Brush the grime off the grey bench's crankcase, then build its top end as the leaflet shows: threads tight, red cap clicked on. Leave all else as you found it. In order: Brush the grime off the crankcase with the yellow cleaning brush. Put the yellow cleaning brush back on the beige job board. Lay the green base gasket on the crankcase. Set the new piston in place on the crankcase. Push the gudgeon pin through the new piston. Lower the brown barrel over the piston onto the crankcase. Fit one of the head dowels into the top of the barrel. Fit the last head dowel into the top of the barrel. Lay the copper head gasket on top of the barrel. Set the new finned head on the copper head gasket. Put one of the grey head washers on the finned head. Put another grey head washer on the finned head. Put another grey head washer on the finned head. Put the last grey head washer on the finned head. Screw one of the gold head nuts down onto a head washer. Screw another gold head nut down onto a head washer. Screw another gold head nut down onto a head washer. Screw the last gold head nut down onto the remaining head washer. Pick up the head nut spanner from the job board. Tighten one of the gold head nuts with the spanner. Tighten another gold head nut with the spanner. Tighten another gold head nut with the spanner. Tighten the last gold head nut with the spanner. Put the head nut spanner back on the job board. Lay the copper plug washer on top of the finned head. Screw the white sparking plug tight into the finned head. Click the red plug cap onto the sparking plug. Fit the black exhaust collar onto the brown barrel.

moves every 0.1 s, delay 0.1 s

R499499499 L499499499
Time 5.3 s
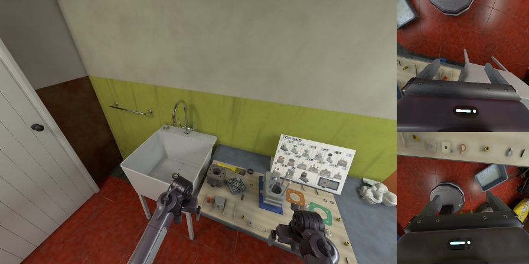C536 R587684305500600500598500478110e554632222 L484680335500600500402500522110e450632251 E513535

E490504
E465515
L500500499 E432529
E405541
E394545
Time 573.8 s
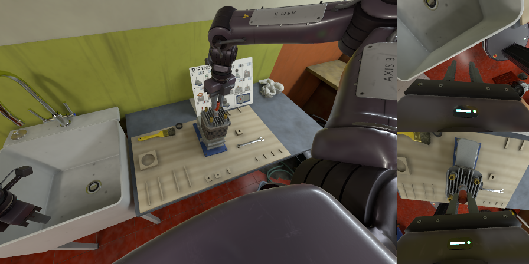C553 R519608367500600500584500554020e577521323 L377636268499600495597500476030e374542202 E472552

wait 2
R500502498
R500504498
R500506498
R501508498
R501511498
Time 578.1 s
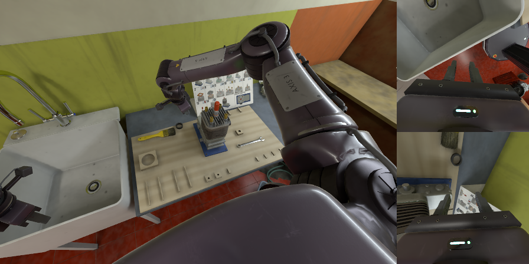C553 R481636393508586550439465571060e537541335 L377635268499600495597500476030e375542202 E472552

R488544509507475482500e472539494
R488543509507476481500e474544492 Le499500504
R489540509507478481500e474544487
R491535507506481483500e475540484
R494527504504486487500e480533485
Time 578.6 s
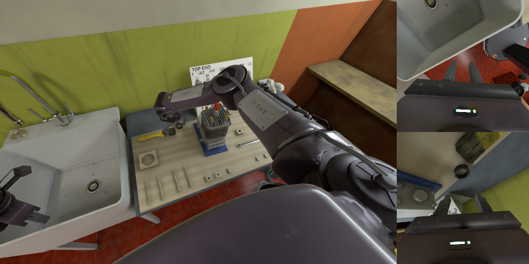C553 R473662398511574566404491527060e520567329 L377635268499600495597500476030e375542202 E472552

R496515503503492492500e486520488
R499506502502496497500
hold
hold
hold
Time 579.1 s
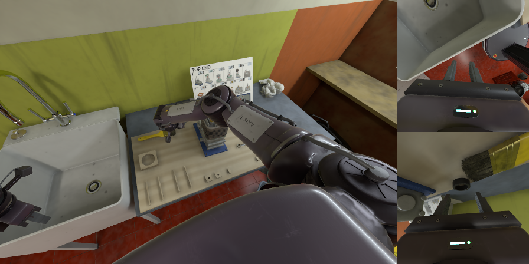C553 R471668400511571570401500516060e517571327 L377635268499600495597500476030e375542202 E472552

R502499499
hold
R502501499
R502504499
R503508499
R502512500
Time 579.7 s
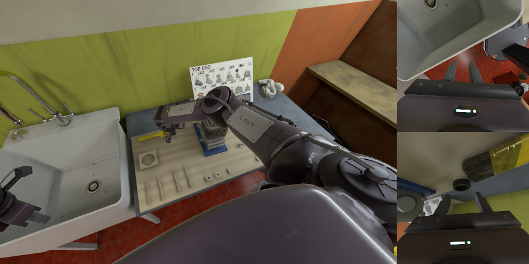C553 R471670400511571570401500516060e517573326 L377635268499600495597500476030e375542202 E472552

R501513499
R502510499e498515493
R502506499
hold
hold
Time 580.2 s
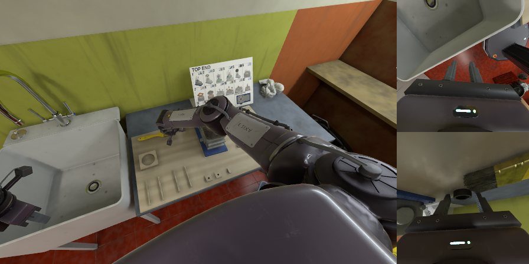C553 R471676400511571570401500516060e516578324 L377635268499600495597500476030e375542202 E472552

hold
R502499499500500500460
R502499499500500500460
R502499499500500500460
R502499499500500500460
R502499499500500500460
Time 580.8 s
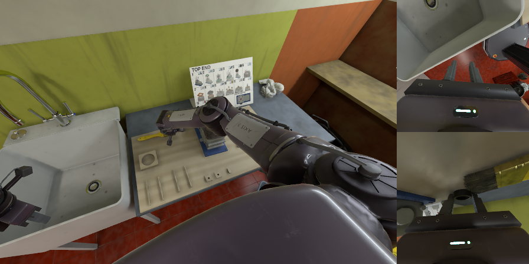C553 R471676400511571570401500516043e516578324 L377635268499600495597500476030e375542202 E472552

R502499499500500500490
R502499499500500500490
R502499499500500500490
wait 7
R503499499
hold
R503498499
hold
hold
R501492499
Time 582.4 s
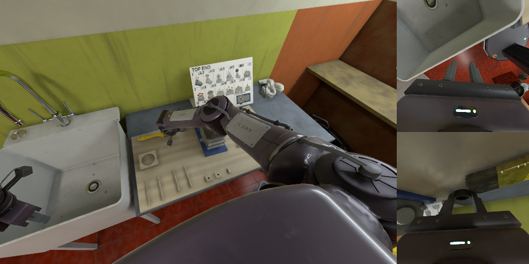C553 R471676400512571570401500516043e516578324 L377635268499600495597500476030e375542202 E472552

R501484499500500501500
R502471499498501503500
R501458499497502506500
R500447499495503511500
R500442498494504514500
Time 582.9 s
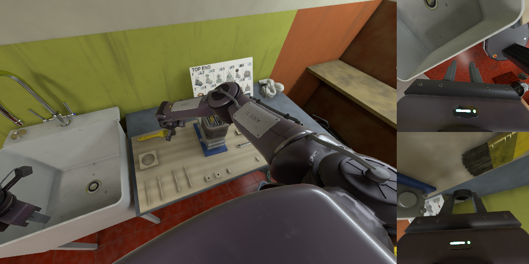C553 R471661400508574567402494518043e528564332 L377635268499600495597500476030e375542202 E472552

R499438498493505515500
R499438498492505515500e530469508
R499438498491505515500e526472505
R499438497490505515500e523475502
R502439497490506515500
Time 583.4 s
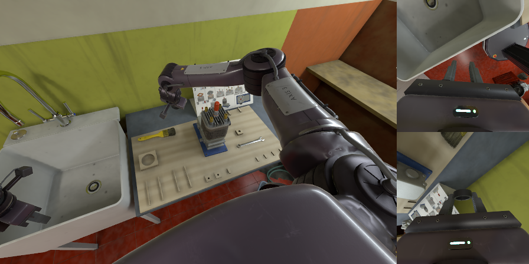C553 R470627399491582556409470529043e545547336 L377636268499600495597500476030e374542202 E472552

R508441496489506515500
R526453493487507515500
R543467489486507516500
R555484487487507515500
R560495487487507513500
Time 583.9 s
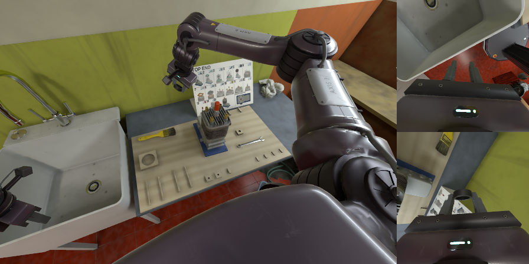C553 R483602395472588539425455548043e572543332 L377636268499600495597500476030e375542202 E472552

R561500487487506511500
R560501487487506510500
R560500486487506510500
R559499486487506510500
R560499486486506509500
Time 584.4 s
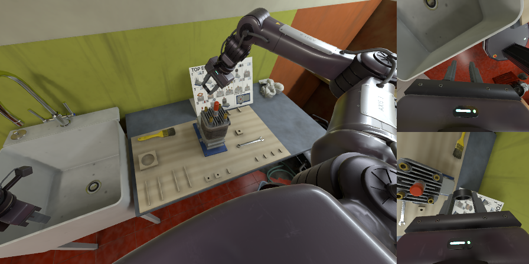C553 R512602389459588523440455566043e593547320 L377635268499600495597500476030e374542202 E472552

R560500486486505509500
R559502486485505509500
R556507487484506508500
R544524488482507508500
R530541490481506508500
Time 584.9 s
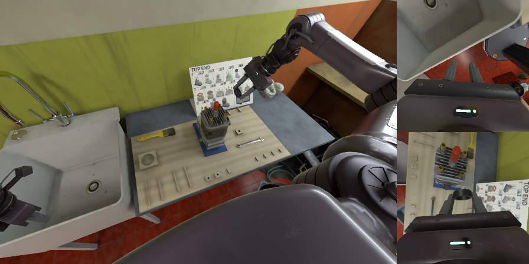C553 R545604382445583504456467583043e606550308 L377635268499600495597500476030e374542202 E472552

R516553493482505507500e484507519
R504557496484505505500e478509525
R499552497486504504500e472510527
R498544496488503503500e470510525
R499529497492503502500e478509518
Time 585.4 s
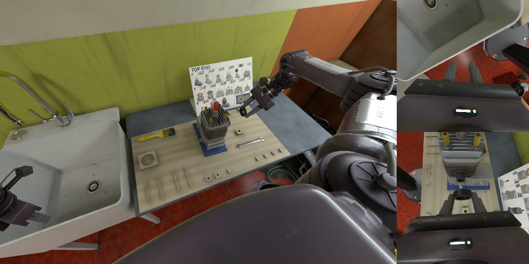C553 R553634379434573482468494595043e594555320 L377635268499600495597500476030e374542202 E472552

R500517497496502501500e485508511
R500507497e491505507
R500501498499500500500e494500504
Re495500503
hold
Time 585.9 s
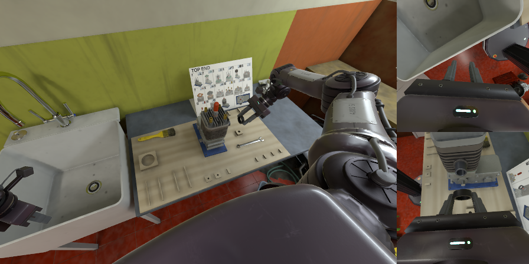C553 R553642378432571479470500595043e590558323 L377636268499600495597500476030e374542202 E472552

hold
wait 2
R499499498
R497499498
hold
hold
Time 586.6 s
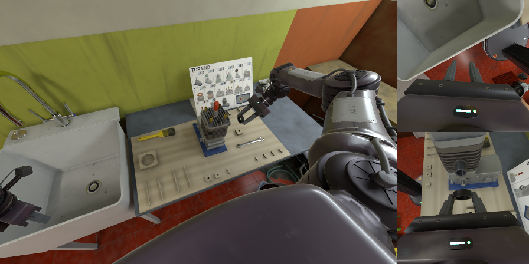C553 R553641378432570479470500595043e590557323 L377635268499600495597500476030e374542202 E472552

R495499496
R489499494
R484499492501500500500
R482499492
R484499493
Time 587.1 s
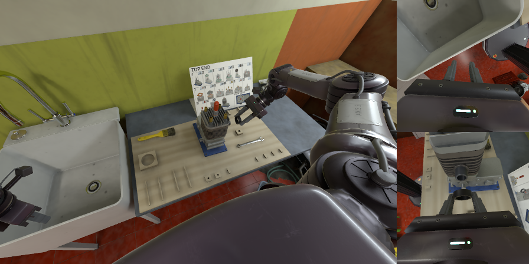C553 R547641376432571479470500595043e594558319 L377635268499600495597500476030e374542202 E472552

R487498495
R493499497
hold
hold
hold
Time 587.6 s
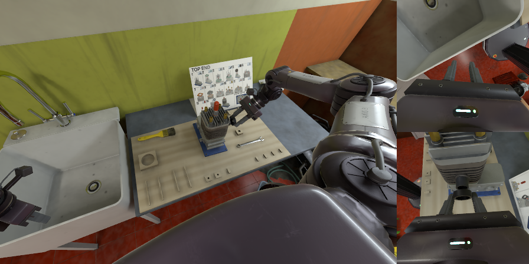C553 R543641375432571479470500595043e595558318 L377635268499600495597500476030e374542202 E472552

hold
R497499498
R495499498
hold
R499499498
hold
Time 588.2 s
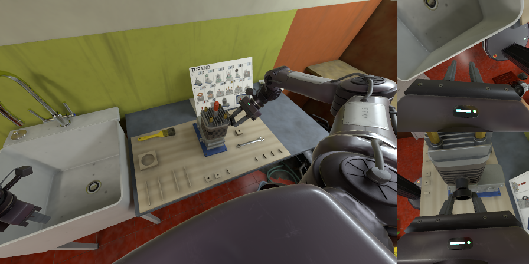C553 R542641375432571479470500595043e596558318 L377635268499600495597500476030e374542202 E472552

hold
hold
R498499498
R496499498
R495499498
R495499497
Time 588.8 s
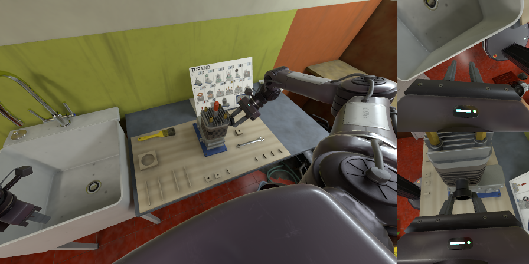C553 R541641374432571479470500595043e596558318 L377635268499600495597500476030e374542202 E472552

R495499496
R495499496
R493499496
R492499496
R501499499500500500500
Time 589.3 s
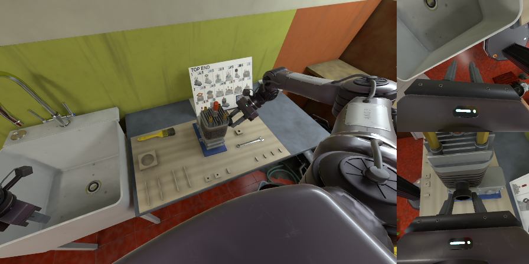C553 R538641373432571479470500595043e596558318 L376635268499600495597500476030e373542202 E472552

hold
hold
hold
hold
hold
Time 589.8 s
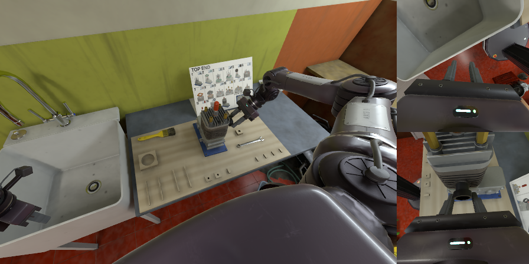C553 R539641374432571479470500595043e596558318 L377635268499600495597500476030e374542202 E472552

hold
R498498498
R497498497
R496498497
R495498497
R495498497
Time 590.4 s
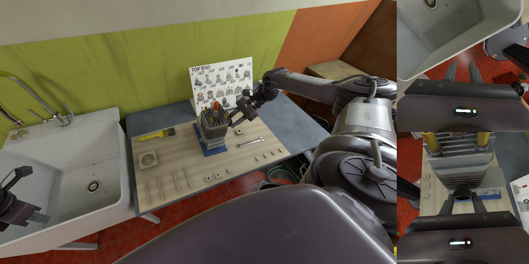C553 R538641373433571479470500595043e596558317 L377635268499600495597500476030e374542202 E472552

R495498497
R495498497
R495498497
R496498497
R497498498
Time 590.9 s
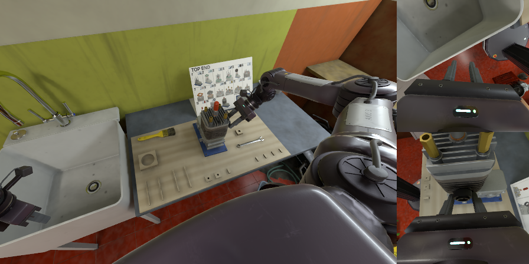C553 R535641373433571479470500595043e597559317 L377635268499600495597500476030e374542202 E472552

R498498498
hold
hold
R498498498
R497498498
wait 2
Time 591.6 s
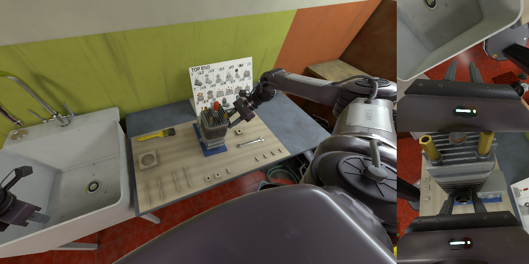C553 R534641372433571479471500596043e597559317 L377635268499600495597500476030e374542202 E472552

hold
R498498498
R500499499500499501515 L499500498500500500540
hold
hold
hold
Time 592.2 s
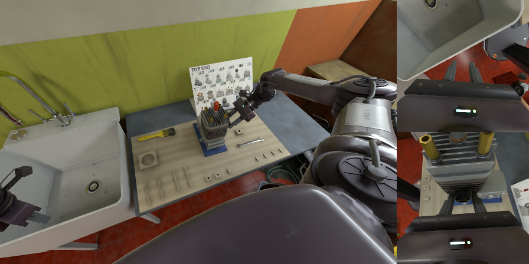C553 R534641373432570479470500595050e596559318 L377635268499600495597500476030e374542202 E472552

hold
hold
hold
hold
R501499499
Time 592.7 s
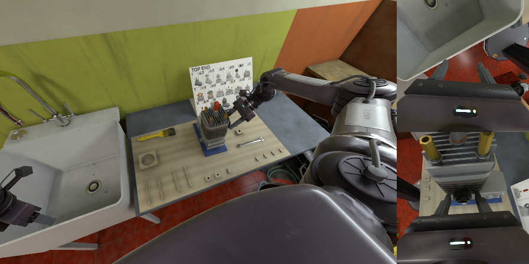C553 R534641373432570479470500595058e596559318 L377635268499600495597500476070e374542202 E472552

R505497500
R511495502
R522492505
R529486508500500500512
R529474508
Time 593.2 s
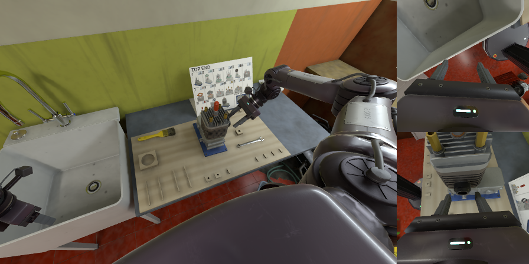C553 R542639375432570479470500595058e596558318 L377635268499600495597500476070e374542202 E472552

R526463506e494481506
R522460504e493476505
R517462504e492478507
R511473502e489485508
R507483501e491489507
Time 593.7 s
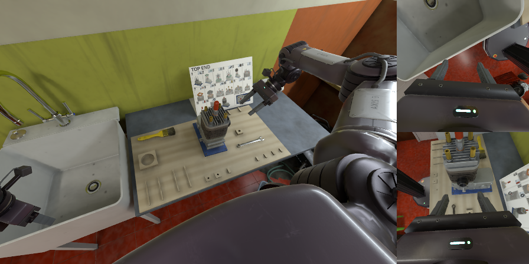C553 R554619379432570479470499595070e594547320 L377635268499600495597500476070e374542202 E472552

Re494494505
R500498498 L501500499
hold
hold
hold
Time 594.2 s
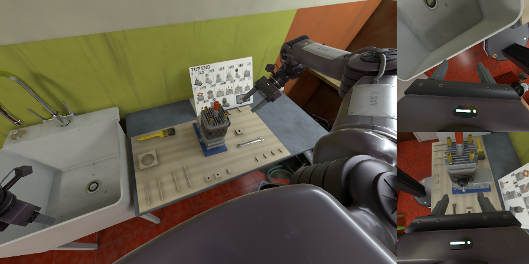C553 R556617379432570479470500595070e592545321 L377635268499600495597500476070e374542202 E472552

hold
hold
hold
hold
hold
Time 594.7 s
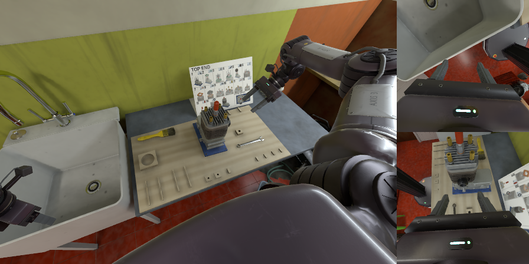C553 R555617379432570479470500595070e592545321 L377635268499600495597500476070e374542202 E472552

hold
hold
hold
hold
hold
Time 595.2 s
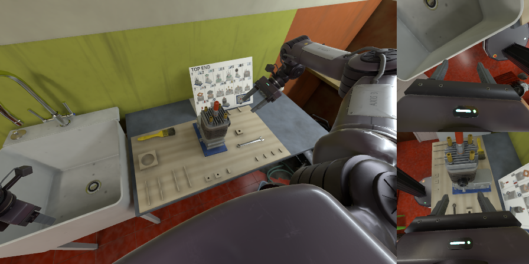C553 R555617379432570479470500595070e592545321 L377635268499600495597500476070e374542202 E472552

done
